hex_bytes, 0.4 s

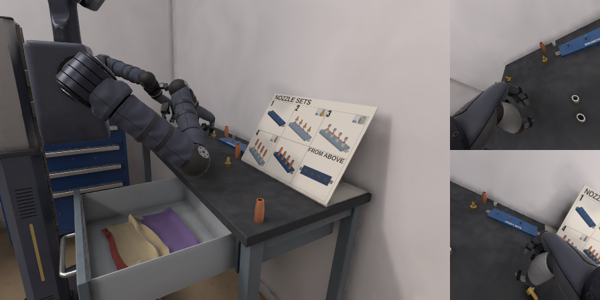R -83 252 1032, -6 97 22, 92 -4 40, 22, tips 15 21 124, 16 72 125, 6 43 74, -10 40 66, -21 39 60. L -271 245 1258, 0 100 0, -58 0 -82, 24, tips 15 -27 124, 23 -66 125, 6 -66 125, -10 -40 66, -21 -39 60. Base. Camera 1147, 1 30 96, 100 -3 0

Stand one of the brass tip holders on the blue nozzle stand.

74D7B28097A88CE9DBC70800800800800800800800800800800800800800800800800800800800800800BF9800800800800800800800800800800800800800800800800800800
